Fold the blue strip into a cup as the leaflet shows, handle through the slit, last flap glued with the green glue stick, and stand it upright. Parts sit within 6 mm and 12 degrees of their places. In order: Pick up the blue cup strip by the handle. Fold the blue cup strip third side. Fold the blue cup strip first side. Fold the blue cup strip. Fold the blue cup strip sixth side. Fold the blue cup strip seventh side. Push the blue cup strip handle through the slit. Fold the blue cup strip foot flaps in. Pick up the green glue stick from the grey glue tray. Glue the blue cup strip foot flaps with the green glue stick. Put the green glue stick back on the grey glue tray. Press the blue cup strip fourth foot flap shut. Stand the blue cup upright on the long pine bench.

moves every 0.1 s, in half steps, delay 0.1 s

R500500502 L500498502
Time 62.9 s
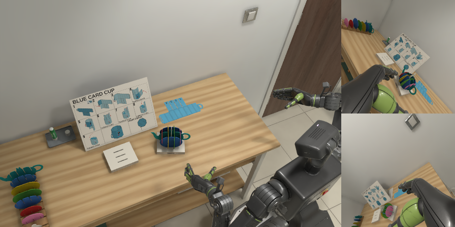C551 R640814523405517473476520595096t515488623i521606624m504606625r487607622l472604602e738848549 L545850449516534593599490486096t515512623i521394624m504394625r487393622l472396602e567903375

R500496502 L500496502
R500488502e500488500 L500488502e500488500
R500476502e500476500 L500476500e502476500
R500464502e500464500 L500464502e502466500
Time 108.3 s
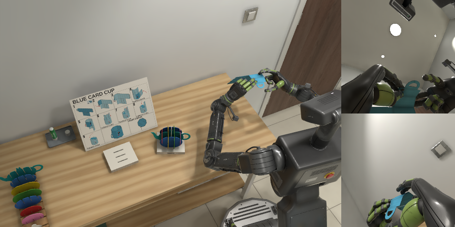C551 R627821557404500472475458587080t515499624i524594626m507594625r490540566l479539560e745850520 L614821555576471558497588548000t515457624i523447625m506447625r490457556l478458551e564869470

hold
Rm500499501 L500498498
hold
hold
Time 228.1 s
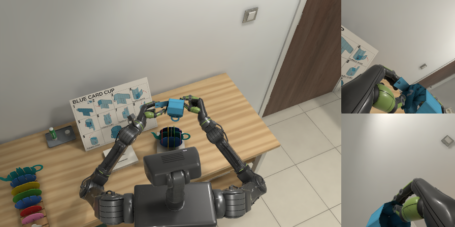C551 R523814517406493532532464588000t515541624i524550625m506551625r490543556l478542551e605863431 L500824511595502532532493406018t516469623i523435625m506436625r490460562l479461556e423865425

L501498492500502500500m500498500l500499499
L499494492500514498500t500503500i500499500m500498500r500499501l500500501
L493490493502526498500t500505501i500497500m500497500r500500503l500501502
L489488496502532498500t500506501i500497500m501497501r500500504l500502503
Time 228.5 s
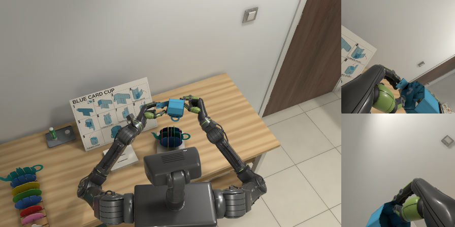C551 R523814517406493532532464588000t515541624i524550625m506551625r490543556l478542551e605863431 L501824510597501526526492404023t515471623i523433625m506433625r490460561l479460556e421864425

L487488496500534498500r500500504
L487488496500532498500m500498500r500500502l500500502
L490490497500532498500m500499500r500500501
L495492497500532498500e505484518
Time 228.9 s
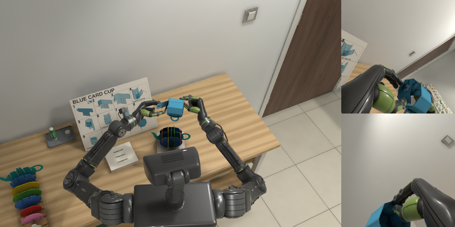C551 R523814518406493532532464587000t515541624i524550625m506551625r490543556l478542551e605863431 L498822509600500502502492400031t515476624i523430625m506430625r490460566l478462559e408851427

L501492496501534496500e523502521
L505494495501534496500l501500501e536510525
L505494495502534498500
L507494495502532498500
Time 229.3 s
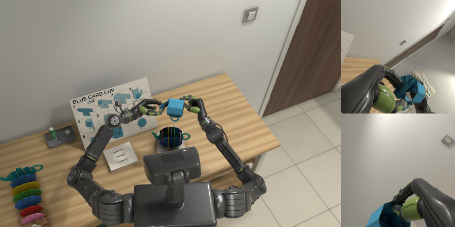C551 R523814518406493532532464587000t515541624i524550625m506551625r490543556l478542551e605863431 L498821508597497477477492403031t515476624i523430625m507430625r490460566l479461559e412850432

L508494497500530498500
L500498500500524498500
L486498504502516498500i501500500
L467500507
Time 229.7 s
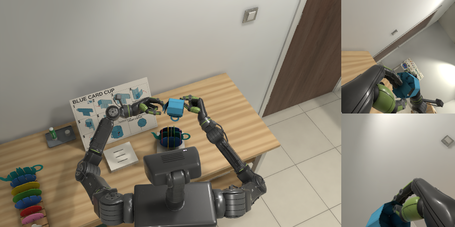C551 R523814518406493532532464587000t515541624i524550625m506551625r490543556l478542551e605863431 L498821507591496458458493410031t515476624i523430625m507430625r490460566l479461560e419849438

L449500511500502500500
L435500513
L433500514i499500500
L459500508
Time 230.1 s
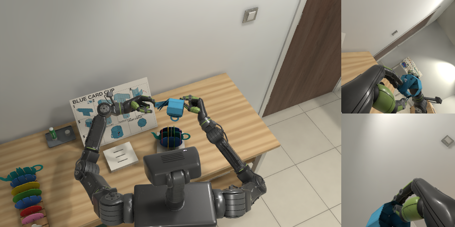C551 R523814517406493532532464587000t515541624i524550625m506551625r490543556l478542551e605863431 L487821510590496456456494410031t515476624i524430625m507430625r490460566l479461560e418847439

L486498502
hold
hold
hold
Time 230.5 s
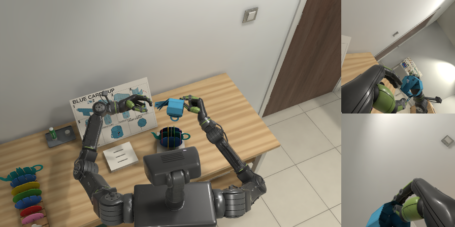C551 R523814518406493532532464587000t515541624i524550625m506551625r490543556l478542551e605863431 L483821511590496456456494410031t515476624i523430625m507430625r490460566l479461560e417846439

hold
hold
L502498498
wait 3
R482522470501496478500 L477498481
R462546445502490455500 L455500466
R456554436502488447500 L445498457
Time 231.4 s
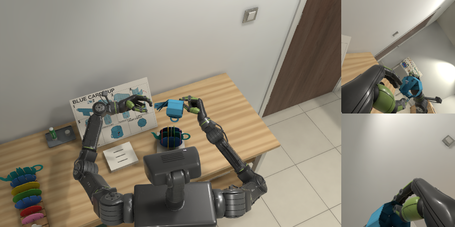C551 R521817515405499531529462588000t515541624i524550625m506551625r490543556l478542551e608861431 L482821510590496456456493410031t515476624i523430625m507430625r490460566l479461560e416846438

R456556434502488447500 L445498457e461502465
R454556436502488447500 L446498461e461498465
R455556438502488445500 L446498461
R454556436502488445500 L446498461
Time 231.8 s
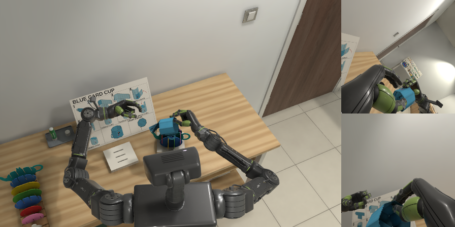C551 R511830501410536524505454588000t515541624i524550625m506551625r490543556l478542551e617850434 L470821502590496457457493410031t515476624i523430625m507430625r490460566l479461560e407847429

R454556434502488445500 L450498463
R452556434502486445500e469468549 L470498476
R452558436502486445500e453472555
R453558438502488447500e436482558 L502498498
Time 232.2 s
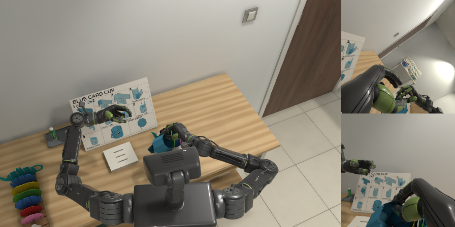C551 R501845487430569517478456587000t515541624i524550625m506551625r490543556l478542551e614842442 L460822495590496457457493410031t515476624i523430625m507430625r490460566l479461560e401847422

R450558435502488447500e418488560
R450556435502488447500e403488559 L502498498
R452558436502488447500e392486552
R458558446503490451500
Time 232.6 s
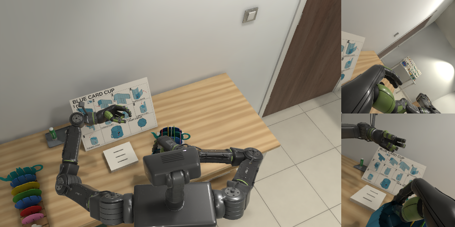C551 R491859474461591514455468583000t515541624i524550625m506551625r490543556l478542551e597839455 L460822495590496456456493410031t515476624i523430625m507430625r490460566l479461560e401847423

R466560459502492459500
R481562483501496478500
R497558505
R506544525500500500500
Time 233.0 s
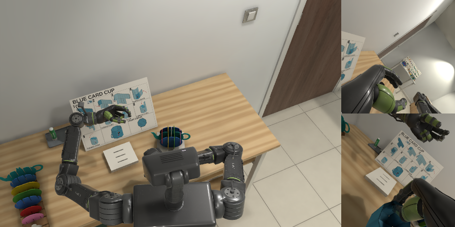C551 R484873466488598514442482580000t515541624i524550625m506551625r490543556l478542551e579840460 L459822495590495456456493410031t515476624i523430625m507430625r490460566l479461560e401847423

R507532537
R508528539e516498498
R505528538
R505528532
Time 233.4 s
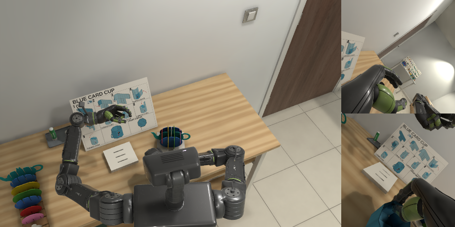C551 R486882473488598514442482580000t515541624i524550625m506551625r490543556l478542551e582842458 L460822495590496456456493410031t515476624i523430625m507430625r490460566l479461560e401847423

R505530523
R505528518
R504526512
R503526506
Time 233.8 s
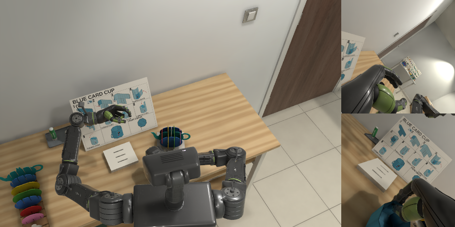C551 R486888479488598514442482580000t515541624i524550625m506551625r490543556l478542551e584844457 L459822495590496456456493410031t515476624i523430625m507430625r490460566l479461560e401847423

R503522504500500500500
R502512502
hold
R504502499
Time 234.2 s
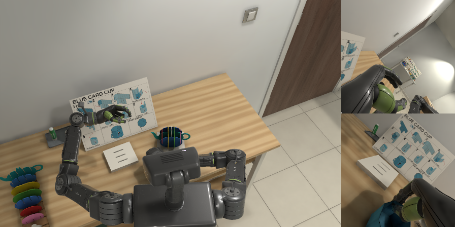C551 R486893480488598513442482580000t515541624i524550625m506551625r490543556l478542551e584846456 L459822495590496456456493410031t515476624i523430625m507430625r490460566l479461560e401847423

hold
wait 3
L504496499
hold
L504498497
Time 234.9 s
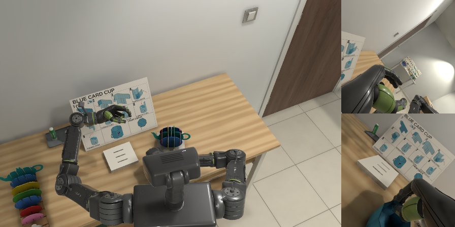C551 R486893480488598513442482580000t515541624i524550625m506551625r490543556l478542551e584846456 L459822495590496456456493410031t515476624i523430625m507430625r490460566l479461560e401847423

hold
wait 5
R504504497
hold
hold
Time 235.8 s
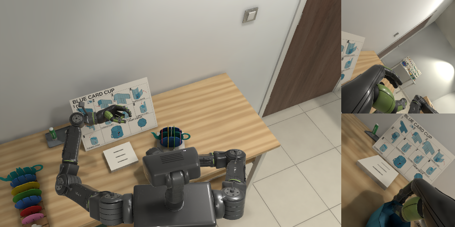C551 R486893480488598514442482580000t515541624i524550625m506551625r490543556l478542551e584846456 L460822495590496456456493410031t515476624i523430625m507430625r490460566l479461560e401847423

hold
R504502499
hold
hold
hold
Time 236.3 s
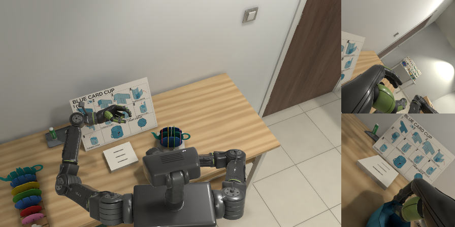C551 R486893480488598513442482580000t515541624i524550625m506551625r490543556l478542551e584846456 L460822495590496456456493410031t515476624i523430625m507430625r490460566l479461560e401847423

R504504497
hold
hold
hold
hold
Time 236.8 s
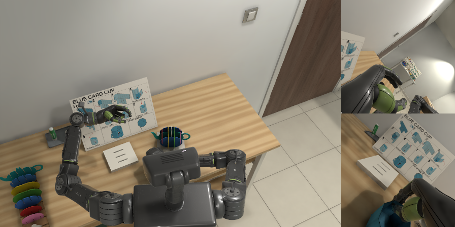C551 R486893480488598514442482580000t515541624i524550625m506551625r490543556l478542551e584846456 L460822495590496456456493410031t515476624i523430625m507430625r490460566l479461560e401847423

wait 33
Ri494480490m498482489
hold
hold
hold
hold
hold
hold
hold
hold
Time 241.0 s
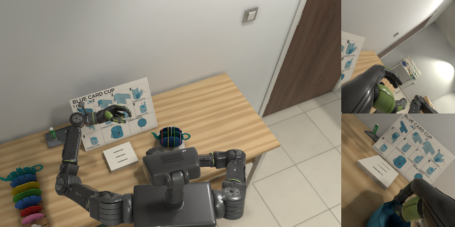C551 R486893480488598514442482580000t515541624i523550626m506551625r490543556l478542551e584846456 L460822495590496456456493410031t515476624i523430625m507430625r490460566l479461560e401847423

hold
hold
hold
hold
hold
hold
hold
hold
hold
hold
hold
hold
hold
hold
hold
hold
hold
hold
hold
hold
hold
hold
hold
hold
hold
hold
hold
Rt505534481m498482488
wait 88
Rt505533482m498483489
hold
hold
hold
hold
hold
hold
hold
hold
hold
hold
hold
hold
hold
hold
hold
hold
hold
hold
hold
hold
hold
hold
hold
hold
hold
hold
hold
hold
hold
hold
hold
hold
hold
hold
hold
hold
hold
hold
hold
hold
hold
hold
hold
hold
hold
hold
hold
hold
hold
hold
hold
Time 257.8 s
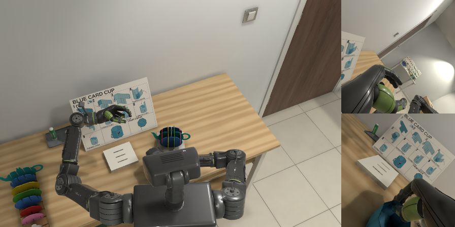C551 R486893480488598514442482580000t515541624i523550626m506551625r490543556l478542551e584846456 L460822495590496456456493410031t515476624i523430625m507430625r490460566l479461560e401847423

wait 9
R504500497t502518493i498489496m499491496
R504498497t501500500i500499500m500499500
Rt500498500i500503500m500502500
Rt500497499i500507501m500504499
Rt500491499i499512499m500511499r500499502l500499501
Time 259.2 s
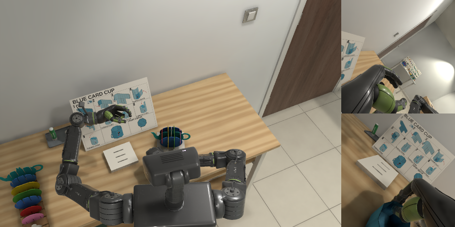C551 R486893480488598513442482580000t515538624i524552626m506552625r490543556l478542551e584846456 L460822495590496456456493410031t515476624i523430625m507430625r490460566l479461560e401847423

R502498498t500490500i500514498m500510500r500496503l501497503
Rt500494501i500510498r500499505l500498504
Rt500499501i501503500m500502501r500499504l500500505
Rr500501505l501500505
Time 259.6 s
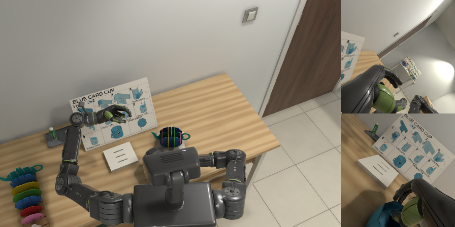C551 R486893480488598513442482580020t515529624i523565625m506563625r490541560l478540554e584846456 L460822495590496456456493410031t515476624i523430625m507430625r490460566l479461560e401847423

Rr500499505l501499504
Rt500501500l501499503
Rr500500502
Rr500500501
hold
R504498499
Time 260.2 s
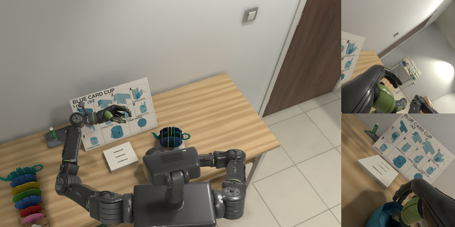C551 R486893480488598513442482580017t515531624i524563626m506563625r490540566l479539560e584846456 L460822495590496456456493410031t515476624i523430625m507430625r490460566l479461560e401847423

hold
hold
hold
R504478497
R504460497
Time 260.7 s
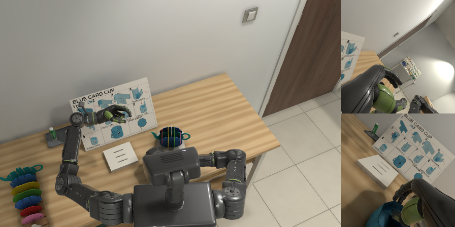C551 R487893480488598513442482580017t515531624i524563626m506563625r490540566l479539560e584846456 L460822495590496456456493410031t515476624i523430625m507430625r490460566l479461560e401847423

R502452500
R502452498t500494500i500506500m500506500
R507448495t500488500i500512500m500512500e504470512
R513440492m500511500e510464513
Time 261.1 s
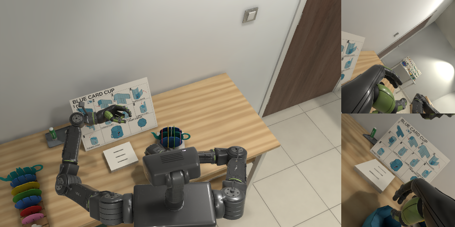C551 R487884480488598513442482580019t515530624i524564626m506564625r490540566l479539560e585842458 L460822495590496456456493410031t515476624i523430625m507430625r490460566l479461560e401847423

R523432489t500493500e516464510
R528428484e520462509
R530424482e522458509
R528430482e519458507
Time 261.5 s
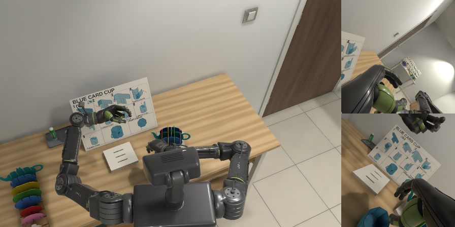C551 R491870478488598514442482580041t515519624i524575626m506575625r490540566l479539560e588834460 L460822495590496456456493410031t515476624i523430625m507430625r490460566l479461560e401847423

R519456489e510476503
R507484495
hold
hold
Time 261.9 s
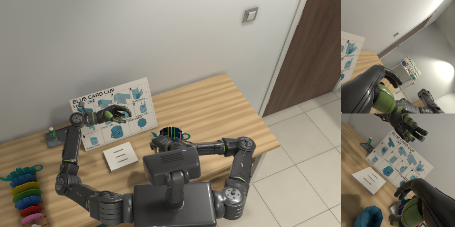C551 R495860476488598514442482580041t515519624i524575626m506575625r490540566l479539560e591829461 L460822495590496456456493410031t515476624i523430625m507430625r490460566l479461560e401847423

hold
hold
hold
hold
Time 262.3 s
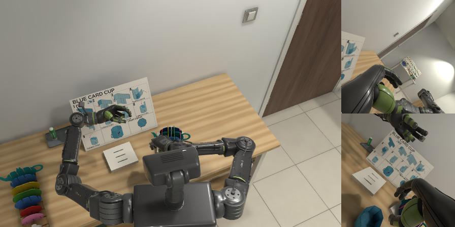C551 R494860476488598513442482580041t515519624i524575626m506575625r490540566l479539560e590829461 L460822495590496456456493410031t515476624i523430625m507430625r490460566l479461560e401847423

hold
hold
hold
hold
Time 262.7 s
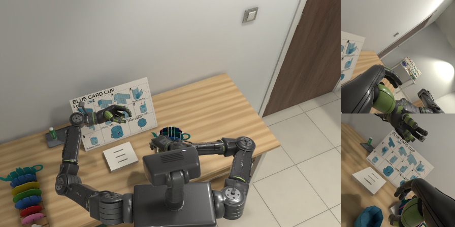C551 R494860476488598513442482580041t515519624i524575626m506575625r490540566l479539560e590829461 L460822495590496456456493410031t515476624i523430625m507430625r490460566l479461560e401847423

done
